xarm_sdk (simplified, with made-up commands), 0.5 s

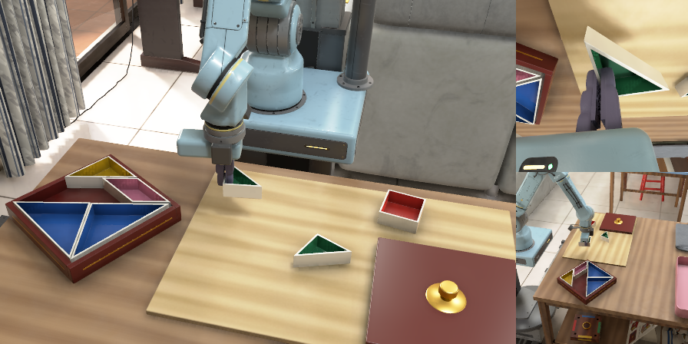R 475 13 91, 0 0 -100, -14 99 0, 2. Camera 1252 257 718, -78 -19 -60, -24 97 1
arm.set_servo_cartesian([474.7, 12.7, 91.2, 180.0, 0.0, -171.7])
arm.set_gripper_position(23)

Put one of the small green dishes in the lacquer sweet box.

arm.set_servo_cartesian([499.6, -125.9, 90.6, 180.3, -0.1, -168.5])
arm.set_gripper_position(0)
